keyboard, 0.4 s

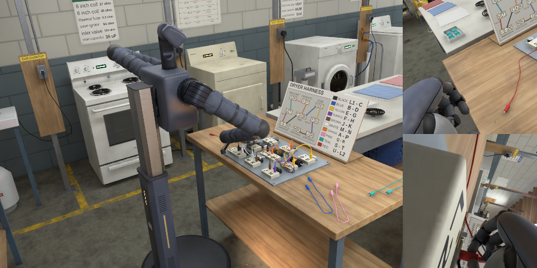R 240 831 1841, 90 44 2, 2 -8 100, 0, tips 12 37 105, 18 57 109, 7 45 62, -10 43 55, -22 42 51. L -160 593 2142, 12 94 -32, -94 0 -35, 14, tips 17 -27 106, 17 -67 108, 6 -44 74, -10 -40 66, -22 -39 60. Base. Camera 865, -3 38 92, 100 8 0

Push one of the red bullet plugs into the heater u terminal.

R> d1 r10 w5 z9 thumb -4 -33 18 index -6 34 18 middle 0 0 10 ring 0 -3 11 little 0 -2 6
